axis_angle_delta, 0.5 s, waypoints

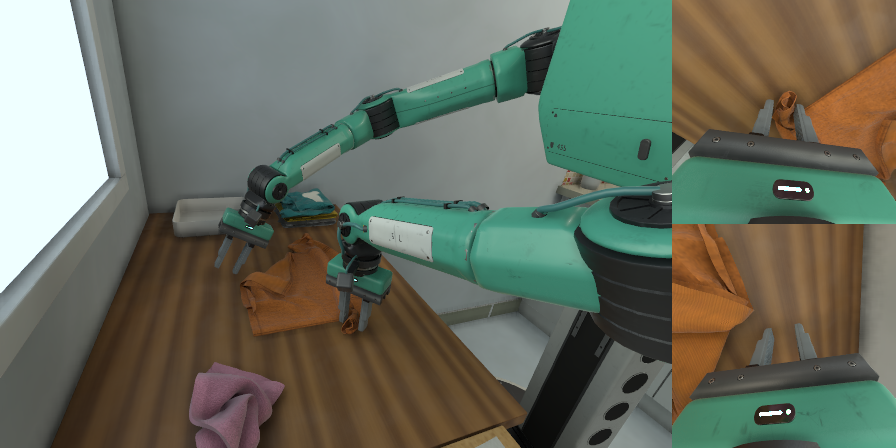R 789 -204 821, 44 19 -88, 88 7 46, 32. L 536 -13 806, -1 0 -100, 75 -66 0, 31. Base. Camera 697 457 1227, -21 -89 -41, -98 19 8

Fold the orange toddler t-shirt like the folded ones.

right position: 0.0 -0.5 5.1; rotation: -0.21 0.48 -0.85 10.0; gripper: 3.9
left position: -0.5 0.9 3.5; rotation: 0.02 0.03 -1.00 3.7; gripper: 3.8
base: 0.0 0.0 0.0
